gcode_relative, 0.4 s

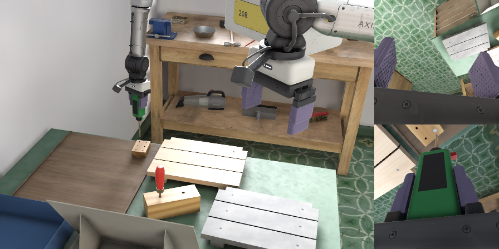R 123 -604 224, 0 0 -100, 25 -97 0, 42. L 461 410 733, 0 0 -100, 0 -100 0, 94. Base. Camera 979 855 1088, -53 -69 -50, -80 60 2

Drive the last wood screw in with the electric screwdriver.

T1 G91 G1 X5.0 Y4.3 Z0.0 A0.0 B0.0 C0.0 S31.9
